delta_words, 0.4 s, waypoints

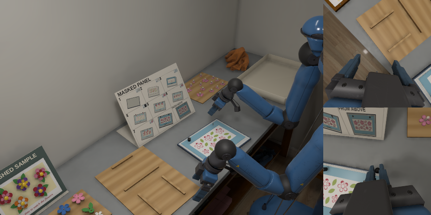R 223 1038 1380, -44 87 24, 48 0 88, 15. L 94 985 825, -42 91 4, 8 0 100, 94. Base. Camera 1107, -3 59 81, 100 4 0

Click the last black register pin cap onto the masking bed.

R right 4 down 4 near 47 ccw 2 close 15 L right 0 B500500500
